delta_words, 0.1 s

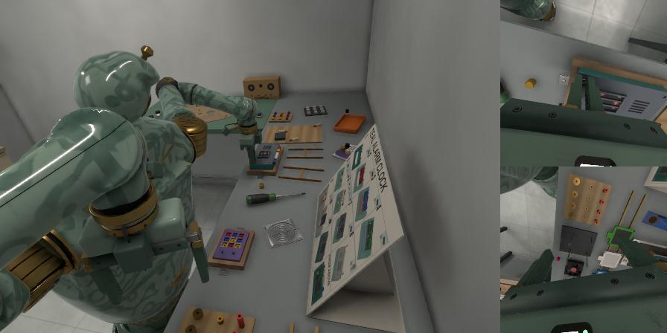R -165 323 252, -1 100 1, 98 1 21, 110. L -58 546 958, 0 100 1, 23 -1 97, 8. Base. Camera 1404, -6 51 86, 99 12 0

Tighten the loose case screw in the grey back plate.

R left 1 L left 1 away 2 cw 26 close 8 B500500500
